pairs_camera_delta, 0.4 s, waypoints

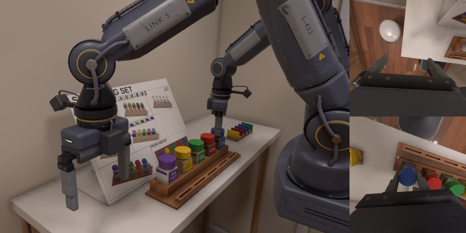R 156 49 965, -4 95 30, -24 28 -93, 47. L -136 126 488, -3 96 29, 54 -23 81, 110. Base. Camera 427, 3 -96 -29

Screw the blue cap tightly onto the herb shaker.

R: position x=+0 y=+0 z=-1 rotation rx=-0.4 ry=+0.1 rz=-0.3 grip=+10 | L: position x=+0 y=+0 z=+0 | base forward=+0 left=+0 turn_left=+0.0
